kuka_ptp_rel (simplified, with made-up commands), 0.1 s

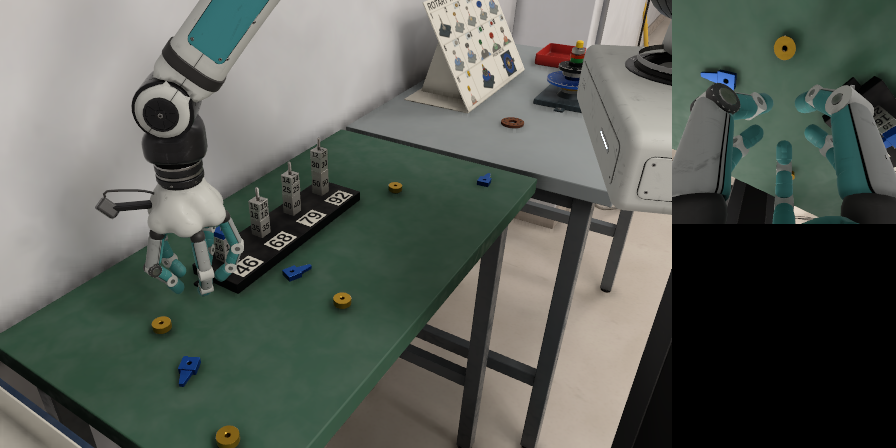R joints -13 59 82 -1 40 137, 646 120 96, 0 0 -100, -53 -85 0, 46, tips 0 -31 146, 29 -9 146, 18 25 146, -18 25 146, -30 -9 146. Torso joints 870. Base. Camera 295 741 599, 20 -83 -53, -97 -22 -2

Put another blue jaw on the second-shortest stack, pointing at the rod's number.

PTP_REL {A1 -2.10, A2 1.54, A3 -1.30, A4 -0.15, A5 -0.24, A6 1.67}
GRIP(46.9)
